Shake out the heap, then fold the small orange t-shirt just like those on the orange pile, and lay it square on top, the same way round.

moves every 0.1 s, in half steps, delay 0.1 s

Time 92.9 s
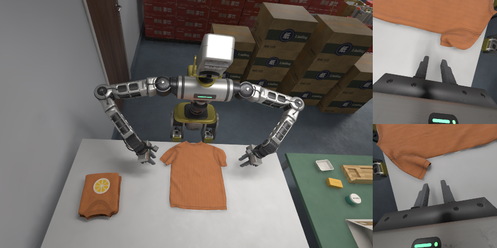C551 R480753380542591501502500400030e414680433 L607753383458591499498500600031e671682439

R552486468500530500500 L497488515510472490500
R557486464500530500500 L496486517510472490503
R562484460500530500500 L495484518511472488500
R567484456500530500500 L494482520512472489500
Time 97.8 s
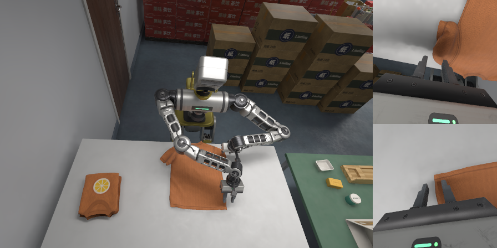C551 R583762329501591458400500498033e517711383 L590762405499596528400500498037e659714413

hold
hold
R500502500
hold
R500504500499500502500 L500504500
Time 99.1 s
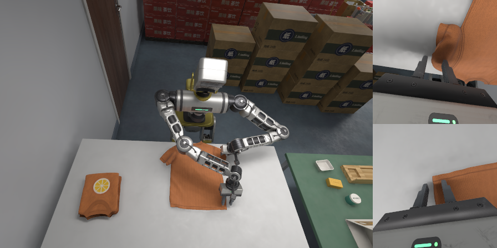C551 R583769327497591458400496498033e521715385 L590769406495596527400496498037e660717416

R498516496e509494501 L499514502499500504500
R499510497499500502500e506490499 L500510500
hold
hold
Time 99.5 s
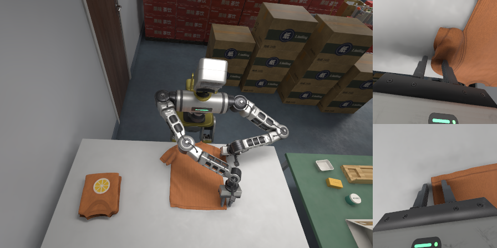C551 R582773327496590457400495498033e522714386 L590772406493596527400493498037e661719418

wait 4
R500502500 L500502500
R498504499
R498504499500500500495 L499502502500500500495
R498504499
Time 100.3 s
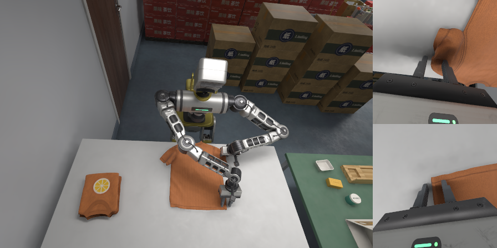C551 R582773327496590457400495498033e522714386 L590773406493596527400493498037e661719418

R497504498500500500496 L497502501500500500494
L496502499
R496504499500500500494 L494502501500500500495
R494504498 L494502501
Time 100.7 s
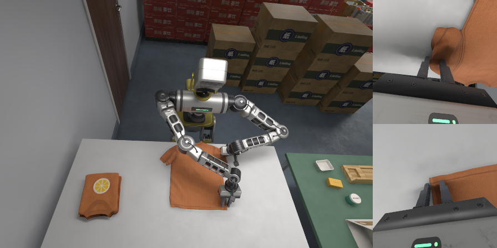C551 R582773326496590457400495498024e522714385 L590773406493596527400493498026e661719417

R494504498502500501496 L494502501500500500495
R494506498 L494502498
R494506498500502500496 L494502498502500501494
R493504500 L496502499
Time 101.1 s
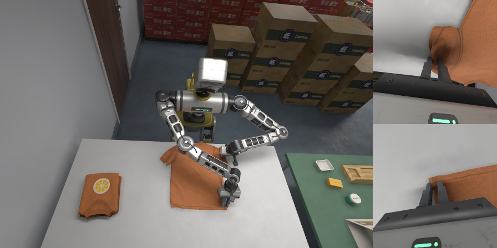C551 R581773326496590457400494498014e521714385 L589773406493596527400493498016e660719416

R493506500501500498497 L496504499500500500497
R494506498 L494504501
R494506498502500501495 L494502501
R493506500 L493502500
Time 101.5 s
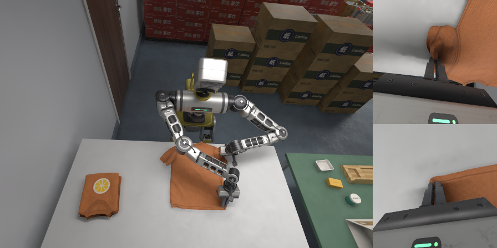C551 R580773326496590457400495498006e519715384 L587773406492596527400493498006e660720416

R491506499
L496502499
hold
hold
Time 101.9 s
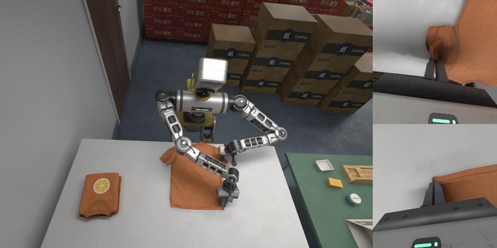C551 R579773326496590457400494498002e519715384 L586773406492596527400493498006e659720415

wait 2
R498504499
hold
R497502501501500498500 L498498499
R496496499501500491500 L496488499498500496500
R494488498501500484500 L493476500497500491495
R493480500502500480500 L487466501495500489500
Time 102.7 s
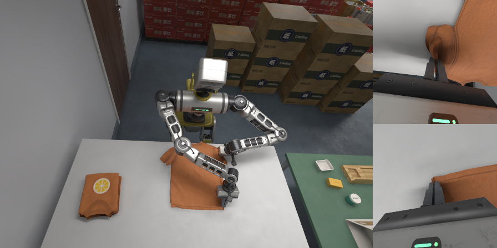C551 R579773326498591458400497498002e516715383 L586772406493596527400494498005e658720414

R492476502500500478500 L483460500496500492500
R488478499501500481500 L477460498496502495500
R486482500501500484500 L471466499497500498500
R483484500502500487500 L464470499496500499500
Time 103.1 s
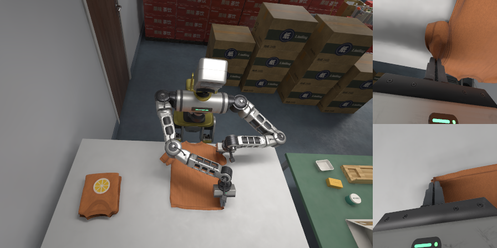C551 R577768326512590459401512498002e505716379 L582764406499597523400500498004e653719406

R481486499502500487500 L458474500496500499500
R478488500502500487500 L454478500496500499500e454488454
R476490500502500487500 L454482500496500499500e459474454
R476492500502500487500 L451486500494500501500e454478458
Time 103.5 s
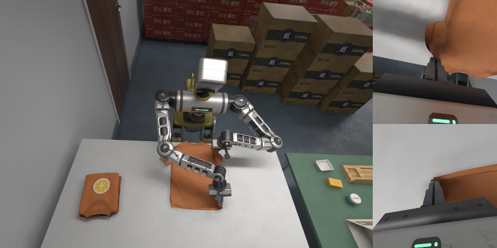C551 R573765326521589460402522498002e496717378 L574758406500598520400500498004e644718397

R476496500500500486500 L448492501494500501500
R474498499500500486500 L448498501494500501500
R474500499502500487500 L448502501
R476504500502498487500 L450506499496500499500
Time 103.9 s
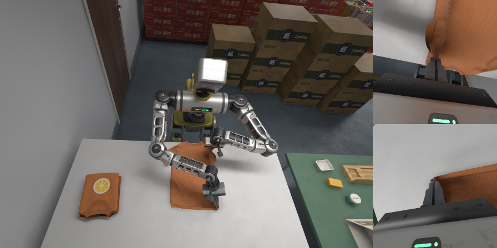C551 R567764326530587460405532499002e485720378 L563756406500599516400500498004e633716388

R477506501502498487500e458508508 L452512499494500501500
R477506498502500487500 L454516500494500501500
R478508500502500487500 L458520500494500501500
R480512501500500486500 L463524501494500501500
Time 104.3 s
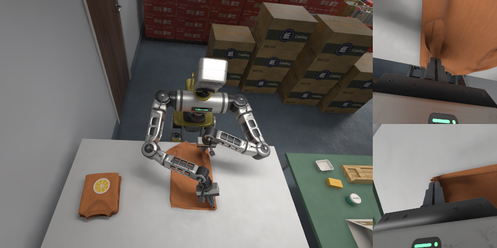C551 R562764326539584462409541498002e477722379 L552758405500599513400500498004e622717383

R484512499499500487500 L468526500494500501500
R490512500501500488500 L476528500496500499500
R493514500501500491500 L483528500
R494514501501500491500 L488526499497500501500
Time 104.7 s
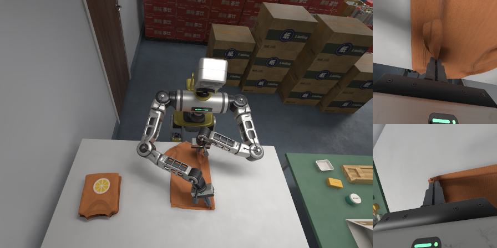C551 R559767326547580463413550499002e470726382 L545764405500600509400500498004e614720382

R496512499500500490500 L492526502497500501500
R496510499500498490500 L494522501496500499500
R497508501501498491500 L496516499496500499500
L498508499
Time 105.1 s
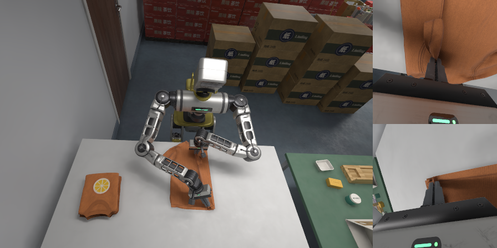C551 R557769326552577463417556498002e467729384 L543769405500600507400500498004e612723383

R500502500
hold
hold
L504500501
R503500499 L512500501
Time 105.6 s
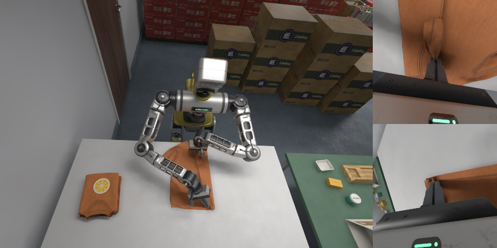C551 R557770326554576464418557498002e467729385 L543770405500600505400500498004e612723383

L512502501
R502498501500500500510 L510502500500500500510
R500498500500500500506 L504500501500500500506
R500498500500500500509 L502500501500500500505
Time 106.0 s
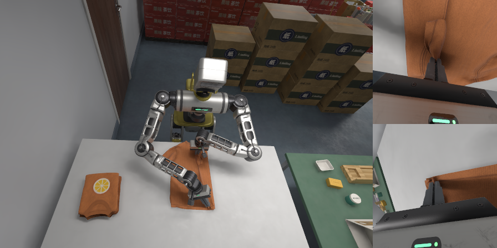C551 R558770326554576464418557498004e467729385 L545770405500600505400500498011e614723383

R500498500 L500500500
R498496499500500500507 L498498499500500500515
R497494501
R497494501 L496498499
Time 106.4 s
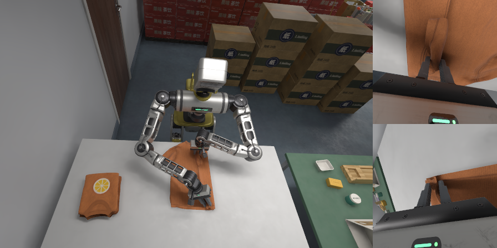C551 R558769326554576464418557499020e467729384 L545770405500600505400500498024e614723383

R494492501 L490500500501500496500
R489492502 L481498499500500490500
R481490504 L470498498499500487500
R475488505500500500504 L465496498499500487503e439480487
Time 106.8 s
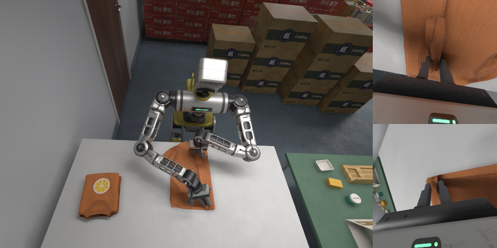C551 R556768326554576464418557498020e466729385 L543770405504600506400504498024e610722382

R474486506 L468496497501500488500e442476489
R471484507500500500503 L472494495500500490500e454472490
R463480511502500508500 L480488494e471474492
R455472520504498519500 L487476491497500501500e487476494
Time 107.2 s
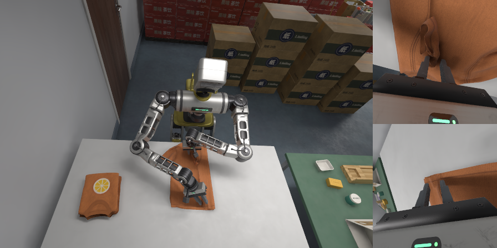C551 R550765327554576464418557498026e460727386 L536769404513599506401513498027e598718380

R446466528503498524500 L490462486497500505500e498462492
R437462534506498523505 L493452483497500505504e502444490
R433458536506498523500 L495446479496500502500
R436458536506498523500 L496446481496500502506
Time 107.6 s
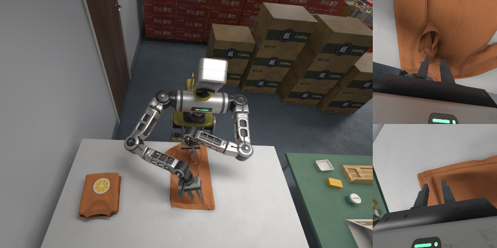C551 R539758333542584466410544499031e453720386 L534761402511599503401511498027e596709378

R446464533503498524500 L497452483498500503500e505456496
R457472526504498522500e490480500 L497462486498500503500e507448497
R477486516e494476498 L498478492e506466499
R494496505502500504503
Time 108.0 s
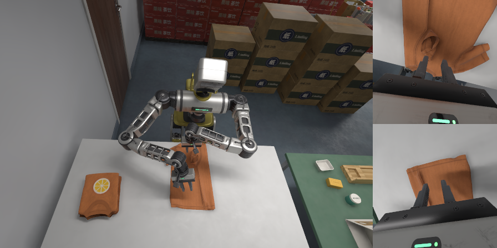C551 R527750340527591469404528498031e448714387 L533751398509600501400509497033e597699377

hold
hold
hold
hold
L513510502498502503500
